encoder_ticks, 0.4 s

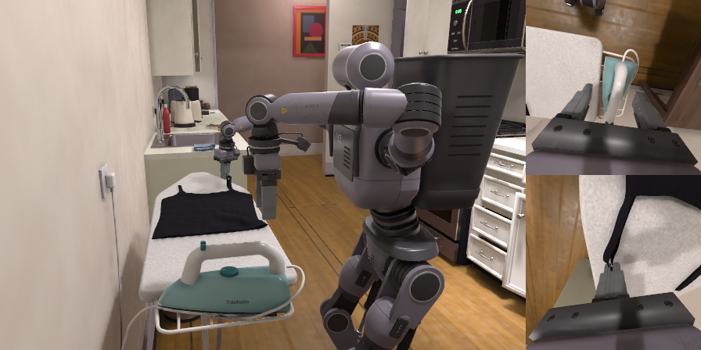R joints 107 57 -124 70 -82 70 -119, 522 -495 920, 10 -11 -99, 78 62 1, 2. L joints -33 122 38 96 116 -88 29, 424 397 1077, -1 1 -100, -8 100 1, 72. Torso joints 376. Camera 497 1227 1364, -8 -97 -25, -100 8 -1
3261,2696,639,2840,1119,2849,700,2,1672,3435,2478,3138,3368,1044,2374,72,376

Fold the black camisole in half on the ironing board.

3363,2687,670,2949,1111,2963,805,0,1672,3436,2478,3138,3369,1044,2374,72,376
